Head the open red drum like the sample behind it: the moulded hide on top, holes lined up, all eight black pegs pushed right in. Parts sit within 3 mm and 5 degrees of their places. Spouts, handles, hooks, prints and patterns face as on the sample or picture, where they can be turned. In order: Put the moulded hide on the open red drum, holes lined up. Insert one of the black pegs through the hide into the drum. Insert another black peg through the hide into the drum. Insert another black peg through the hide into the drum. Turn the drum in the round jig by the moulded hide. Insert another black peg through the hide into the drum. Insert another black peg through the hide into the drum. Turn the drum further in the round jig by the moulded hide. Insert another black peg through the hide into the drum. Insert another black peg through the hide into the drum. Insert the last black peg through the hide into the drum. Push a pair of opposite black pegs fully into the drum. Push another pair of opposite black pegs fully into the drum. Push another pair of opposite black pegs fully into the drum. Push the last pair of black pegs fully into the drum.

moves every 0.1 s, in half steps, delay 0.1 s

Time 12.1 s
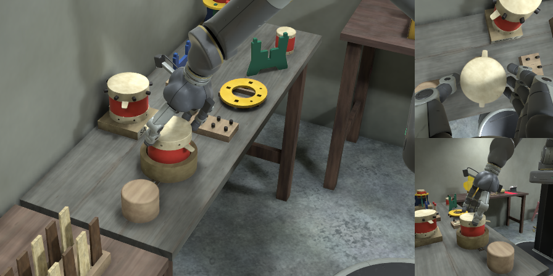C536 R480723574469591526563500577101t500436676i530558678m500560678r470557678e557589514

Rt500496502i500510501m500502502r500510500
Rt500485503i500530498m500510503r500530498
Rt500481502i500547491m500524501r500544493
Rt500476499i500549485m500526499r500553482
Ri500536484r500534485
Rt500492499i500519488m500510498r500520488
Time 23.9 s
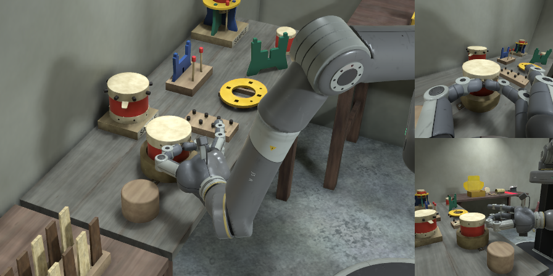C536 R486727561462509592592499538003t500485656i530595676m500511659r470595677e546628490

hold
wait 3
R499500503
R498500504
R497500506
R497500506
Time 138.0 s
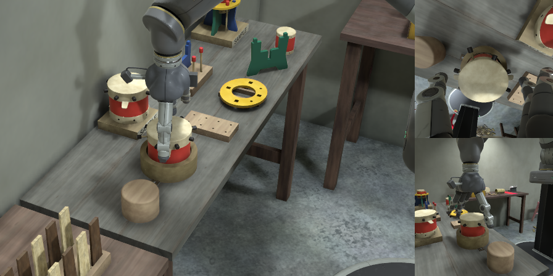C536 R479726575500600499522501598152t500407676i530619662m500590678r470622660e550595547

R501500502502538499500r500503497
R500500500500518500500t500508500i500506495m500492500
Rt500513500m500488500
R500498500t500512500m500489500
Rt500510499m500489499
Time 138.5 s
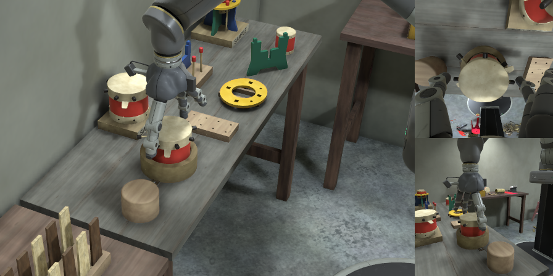C536 R479725575501600500541500591138t500418676i530624658m500579678r470625657e550595544

Rt500508500m500489500
Rt500507500m500501500
Rt500496501i500501499m500498501
Rt500499502i500499501m500492502r500496504
Rt500506502i500495504m500480502r500493506
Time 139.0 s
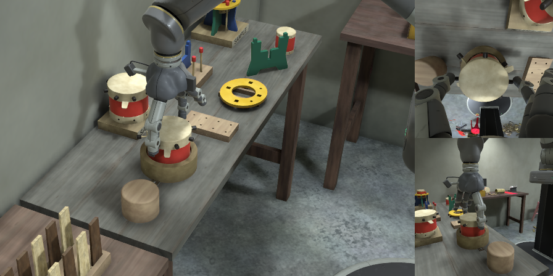C536 R479725575501600500540500591130t500421677i530623658m500574679r470624657e550595544

Rt500513502i500491507m500476502r500493506
Ri500491507r500492506
Rt500512501i500492506m500481500r500492506
Ri500492505m500480500r500492506
Ri500492505r500492505
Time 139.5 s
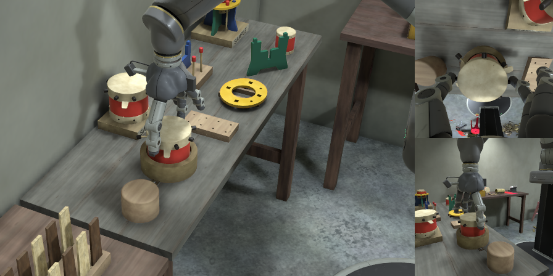C536 R479725575501600500540500591118t500426677i530612667m500567679r470613667e550595544

Ri500492505r500492505
Ri500492505r500492505
Rt500511501i500492505r500492505
Ri500494503r500493504
Rr500496502
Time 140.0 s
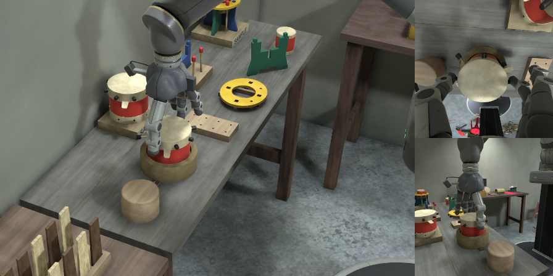C536 R479725575501600500540500591118t500426677i530600674m500567679r470601674e550595544

Rr500498501
Ri500497501r500498501
Ri500497501r500498501
Ri500497501
Ri500498501
Rr500499500
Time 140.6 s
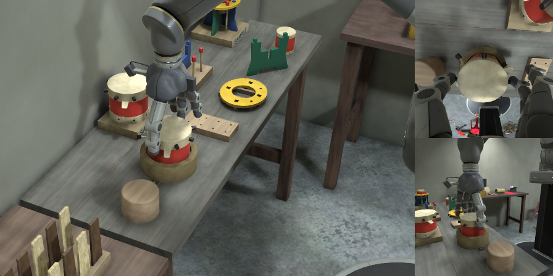C536 R479726575501600500540499591118t500426677i530595676m500567679r470597676e550595544

hold
Rr500499500
Rr500498501
hold
hold
Rr500499500
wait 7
Rt500506501m500489501
R500500500t500501500m500499500
Rt500499500m500501500
Rt500497500m500502500
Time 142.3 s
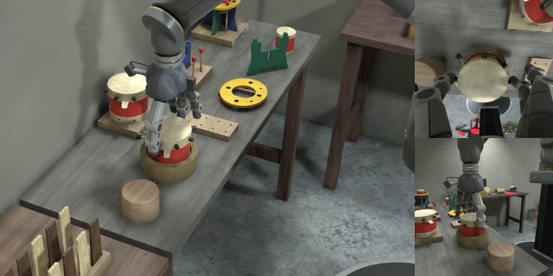C536 R479726575501600500540500591120t500425677i530595676m500569679r470594676e550595544

Rt500496501m500503501
R502500499500502500500t500491500i500507497m500510500r500507497
R500500500500512500500t500491501i500517491m500521499r500518490
R499500498502528499500t500490500i500517491m500517499r500520489
R497500499502552499500t500491499i500516490r500518488e493506483
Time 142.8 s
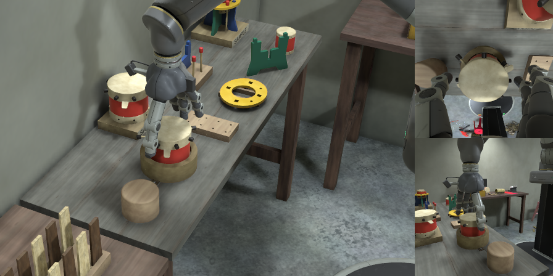C536 R479726575501600500550499587151t500414677i530608670m500588678r470609669e549596543

R495500496502572499500t500493499i500512491r500514489
R496500498502578499500t500496499i500508493r500510492
R496500498502572499500t500499499i500509492m500499500r500508494
R499500498502550499500t500504501i500505496m500494502r500502498
R500500500500526500500t500501500i500505496m500499500r500501499
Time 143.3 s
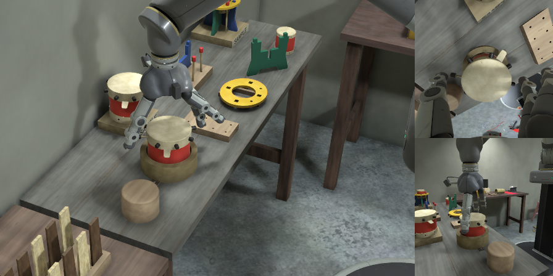C536 R478726574502600501592498540152t500409676i530622659m500589679r470625657e547599536

R500500500500510500500t500504502i500500501m500492503r500499501
Rt500499499i500501499m500502499r500505496
hold
Rr500503497
Ri500503497
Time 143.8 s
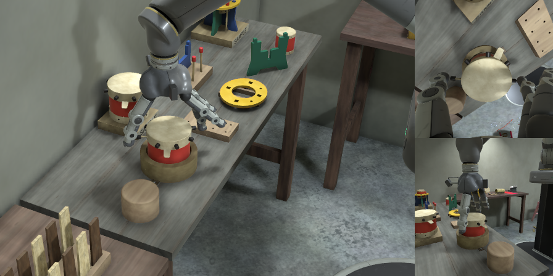C536 R478726574502600501594498535152t500410676i530622659m500588678r470623658e547599535

hold
Rr500503497
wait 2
R501498502
R501498502498502501500t500505500i500502498m500496500r500502498
R501498502t500512500m500488500
R501498502t500512500
R500498500t500510500i500503497m500489500r500503497
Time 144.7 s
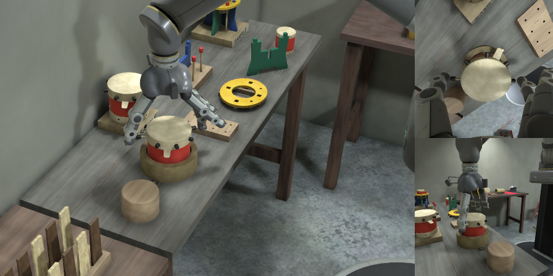C536 R478725574502600500594498535141t500416676i530622660m500581679r470621660e547598536

Rt500498501i500503497m500500501
Rt500501502i500501499m500494503r500501499
Rt500506503i500497502m500488503r500498502
Rt500513503i500494505m500480503r500494505
Ri500493506r500492506
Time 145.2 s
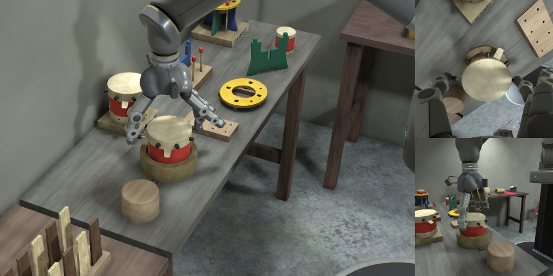C536 R478725574502600500594498535134t500418677i530617663m500576680r470619662e547598536

Rt500513502i500495504m500483502r500492506
Ri500495503r500493505
Rt500512502r500494504
Ri500497502r500495503
Ri500494504r500496502
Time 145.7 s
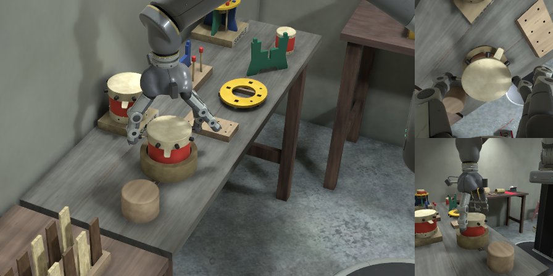C536 R478725574502600500594499535132t500419677i530609669m500575680r470608670e547598536

Ri500493504r500496502
Ri500496502r500495503
Rr500494503
Ri500497501
Ri500496502
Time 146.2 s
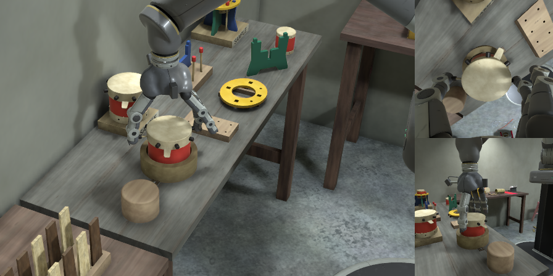C536 R478725574502600500594499535132t500419677i530603673m500575680r470600674e547598536

Ri500495502r500497501
Ri500495502r500496501
Rr500496502
Ri500496501r500497501
Ri500498501
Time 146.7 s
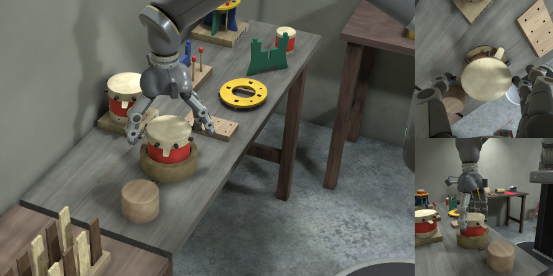C536 R478725574502600500594498535132t500419677i530596676m500575680r470595676e547598536

hold
hold
hold
hold
hold
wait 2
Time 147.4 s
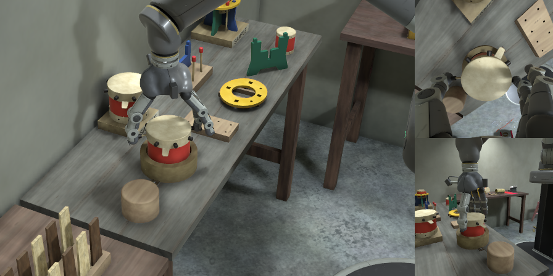C536 R478725574502600500594498535132t500419677i530595676m500575680r470594676e547598536

hold
hold
hold
hold
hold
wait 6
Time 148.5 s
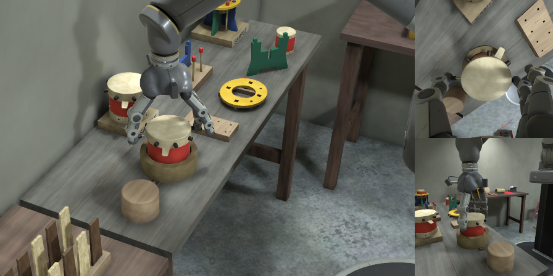C536 R478725574502600500594498535132t500419677i530595676m500575680r470594676e547598536

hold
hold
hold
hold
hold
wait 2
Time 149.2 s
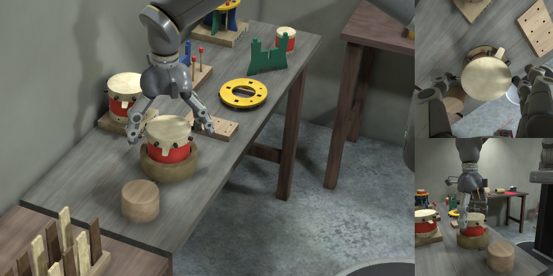C536 R478725574502600500594498535131t500420677i530595676m500575680r470594676e547598536

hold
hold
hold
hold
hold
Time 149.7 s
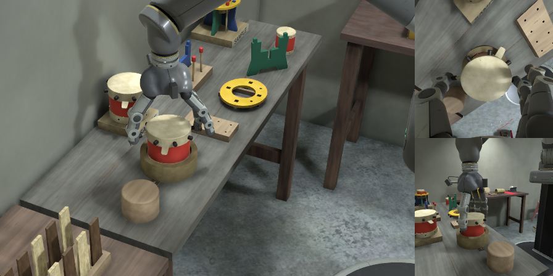C536 R478725574502600500594498535130t500421677i530595676m500574680r470594676e547598536

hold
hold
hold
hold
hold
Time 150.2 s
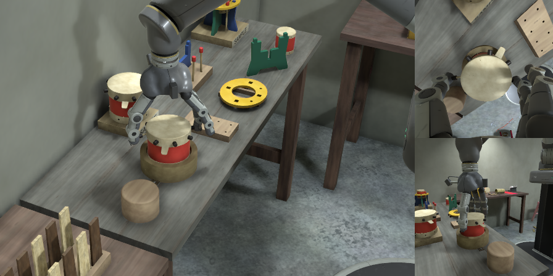C536 R478725574502600500594498535130t500421677i530595676m500574680r470594676e547598536

R500500500501500502500
hold
hold
hold
hold
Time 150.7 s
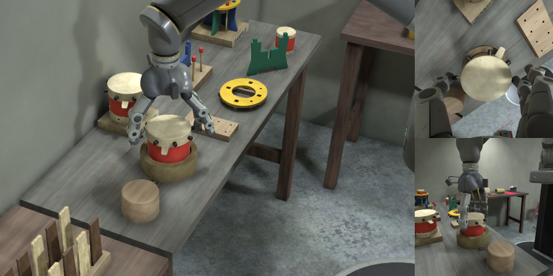C536 R478725574502600500594498535129t500422677i530595676m500574680r470594676e547598535

hold
hold
hold
hold
hold
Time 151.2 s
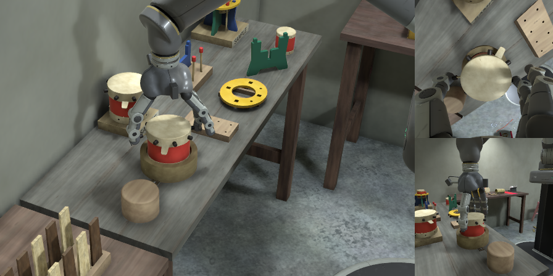C536 R478725574502600500594498535129t500422677i530595676m500574680r470594676e547598535

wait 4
Rm500483502
Rt500507501m500487501
Rt500503501m500495501
R498502501t500499500m500501500
Rt500498500m500502500
Rt500496501m500503501
Rt500496501m500504501
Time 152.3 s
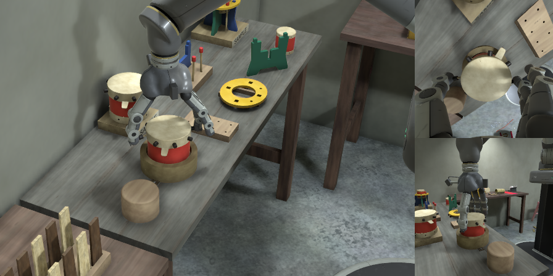C536 R478725574502600500594498535134t500420677i530595676m500577679r470594676e547598535

Rt500493500i500513493m500508500r500514493
Rt500495499i500520489m500507499r500520489
Rt500495498i500520488m500506498
Ri500517488r500516489
Rt500497499i500512491r500513490
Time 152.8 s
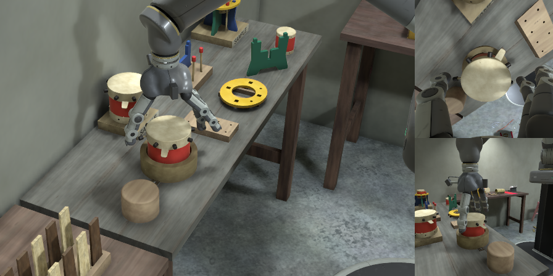C536 R478725574501600500594499535149t500413677i530615664m500586679r470614665e547598535

Ri500509493r500510492
Rm500501500r500506495
hold
hold
R500494500r500501499
R500488500
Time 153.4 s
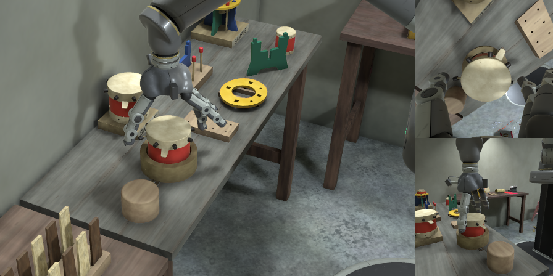C536 R478725574501600500594499535152t500411676i530624657m500587678r470624657e547598535

R502476499
R502468499
R500470500
R498476501500498500500t500504500m500496500
R495486503500490500500t500511500m500488500
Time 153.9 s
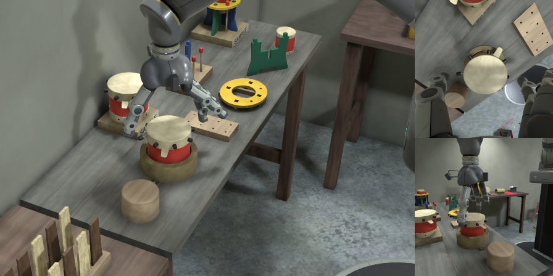C536 R478718574501600500594499535152t500411676i530624657m500587678r470625657e550594535

R492494502499482498500t500511500
R488498503499470498500t500510499m500489499
R483500503500460500500t500507499m500489499
R481498504498454501500t500506499m500489500
R482498506498452501500t500505500m500488500
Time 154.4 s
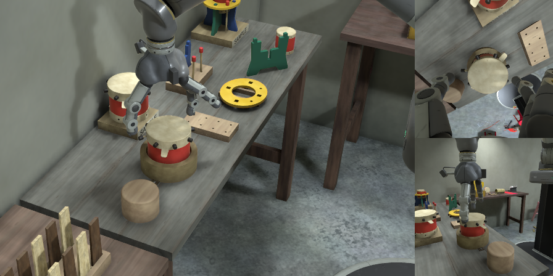C536 R475717575502600500581498559122t500425676i530624657m500570678r470625657e549596539

R480498505498452501500t500507500m500487501
R479500503499452503500t500508500m500488500
R480500505501452502500t500509500m500490500
R480498505500452500500t500509500m500495500
R481498504498456501500t500509500m500496500
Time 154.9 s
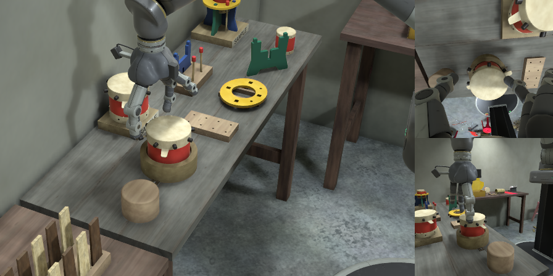C536 R469717576501600501545499589096t500434676i530624657m500553678r470625657e547599544

R484500505498462501500t500509500m500498500
R489498504500472500500t500510500
R494498501500484500500t500499500m500496500r500499501
Rt500502500i500497502m500490499r500495504
R500500500500498500500t500503500i500500499m500500499r500501500
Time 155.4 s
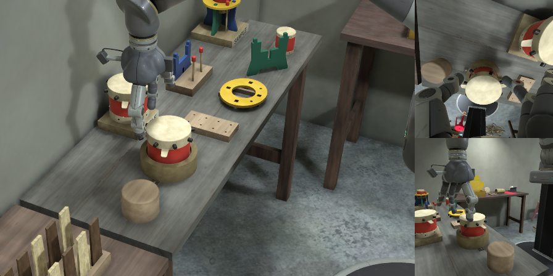C536 R465716577501600500519500598083t500443676i530624657m500550678r470624657e547600547

Ri500500499m500497500r500500501
Ri500503498m500506501r500503498
hold
hold
Rt500501500
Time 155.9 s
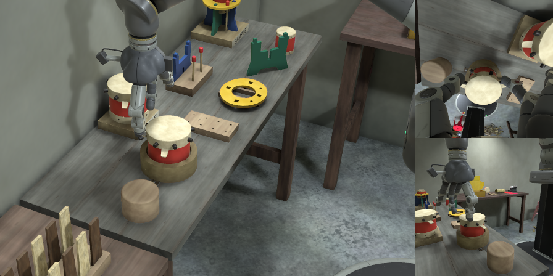C536 R465716577501600500518500598080t500446676i530625656m500550678r470625657e547600547

hold
hold
R502504499500500504500
R502510499502500508500
R501516497503500512500
R501522495503500517500
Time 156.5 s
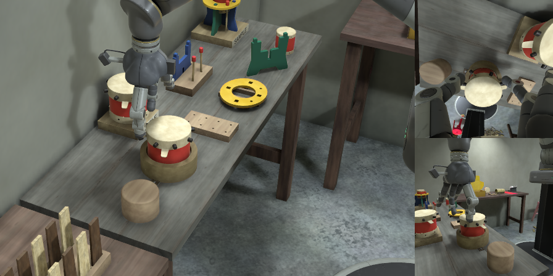C536 R465719576495600501518500598081t500447676i530625657m500551678r470625657e548598547

R503526494504500519500
R504526495505500520500
R502524496504502519500
R502518496502500515500
R501510497502500511500
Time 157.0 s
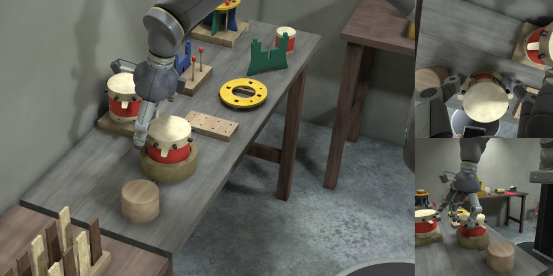C536 R466725575479598504518500598081t500447676i530625657m500551678r470625657e551593547

Rt500504500m500496500
R501502502t500505500m500495499
Rt500505499m500495498
Rt500501500m500499500
Rt500504500i500497502m500495500r500498502
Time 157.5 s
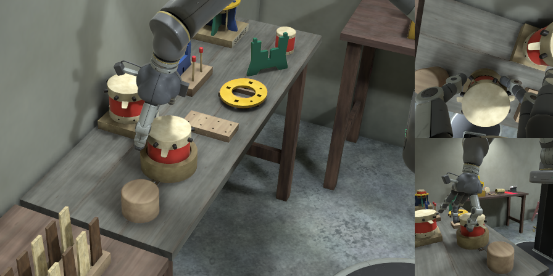C536 R466726575477597504518500598072t500451676i530625657m500546678r470625657e552593547

R501500502t500503496i500499500m500497495r500500499
Rt500502500m500497500r500499500
Rt500502500i500497503m500497499r500498502
Rt500502500m500498500r500498502
R499500503i500495504m500497498r500498501
R500500504i500492506r500498502
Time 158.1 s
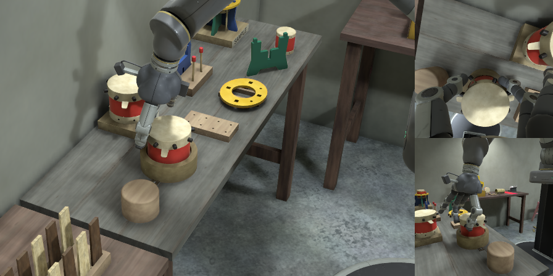C536 R466726575477597504518500598064t500454675i530621660m500541676r470620661e552593547

hold
Ri500494505r500495503
Ri500495503r500497502
Ri500496503r500497502
Rr500496502
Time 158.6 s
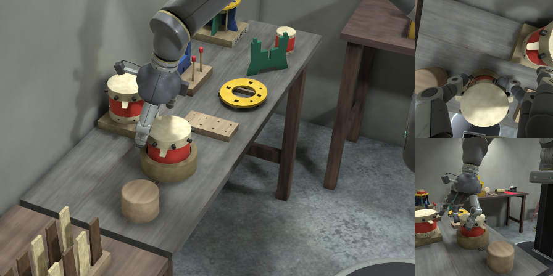C536 R466726576477597504518500598062t500455674i530611667m500540674r470614665e552593548

Rr500496503
hold
hold
hold
hold
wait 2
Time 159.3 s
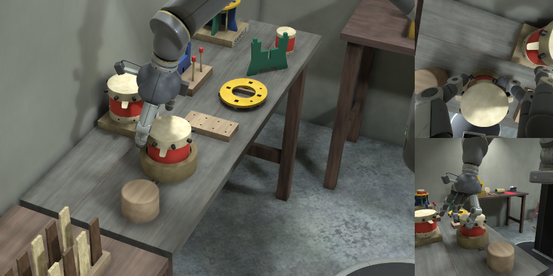C536 R466726576477597504518500598062t500455674i530610668m500540674r470611668e552593548

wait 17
Rt500502499i500499501m500498500r500499500
Ri500497501r500498501
Rr500497502
Ri500498501r500497502
Ri500498501r500497502
Rm500498499
Rr500498501
Rt500502500i500498501m500497499r500498501
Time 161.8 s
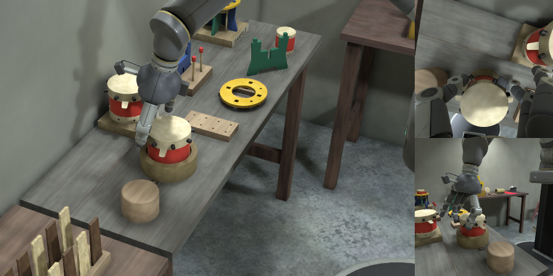C536 R466726576477597504518500598061t500456674i530606670m500540674r470606671e552593548

Ri500497502m500497499r500497502
Rt500502499i500496502r500497502
Ri500496502r500496502
Ri500497502r500497501
Rm500497499
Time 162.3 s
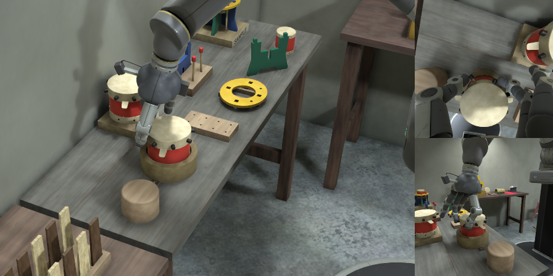C536 R466726576477597504518500598059t500456673i530601673m500539674r470601673e552593548

Rr500499500
Rt500502499m500497499
Rt500503499i500498501m500496499r500498501
Ri500497502r500497502
Ri500496502m500495498r500496502
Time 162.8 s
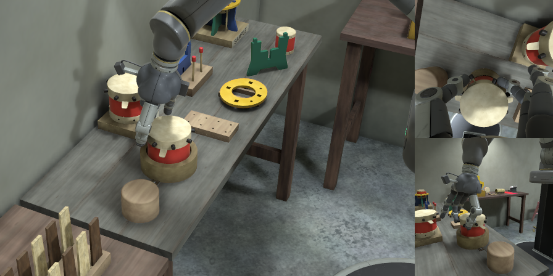C536 R466726576477597504518500598058t500458672i530600674m500539673r470599674e552593548

Rt500502499i500496502
Rr500497501
Ri500498501r500498501
Rt500502499
Rm500495498
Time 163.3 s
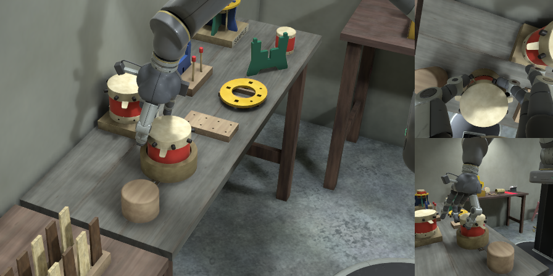C536 R466726576477597504518500598056t500458672i530596676m500538672r470595676e552593548

Rt500503499i500499500
Rt500503499m500495498
Rt500503498m500495498
Rm500495498
Rm500496498
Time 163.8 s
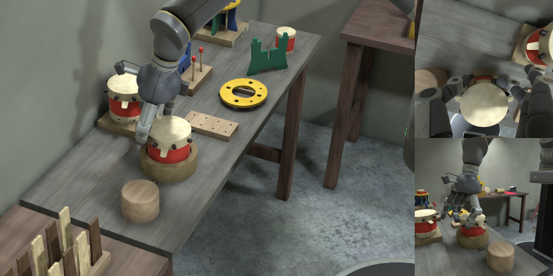C536 R466726576477597504518500598052t500460670i530595676m500535671r470595676e552593548

Rt500502499m500496498
Rt500501499
Rt500501499m500497498
Rt500501499
Rt500501499m500497498
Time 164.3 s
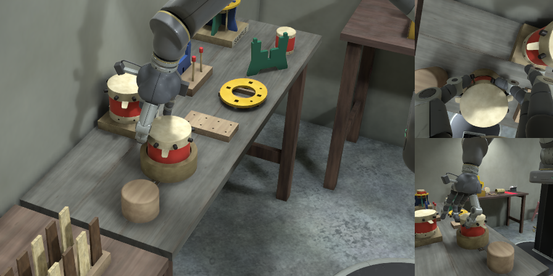C536 R466726576477597504518500598049t500461669i530595676m500534669r470595676e552593548

Rt500495497i500523486m500507499r500523486
Rm500509499
Ri500521487m500510500r500520487
Rt500497501i500512491m500505502r500512491
Rt500491510i500508494m500509510r500508494
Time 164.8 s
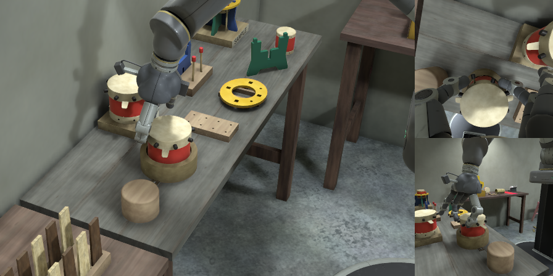C536 R466726576477597504518500598062t500457666i530618662m500543669r470618662e552593548

R500498500i500507495
Rr500504497
R500498500
Rt500499501
hold
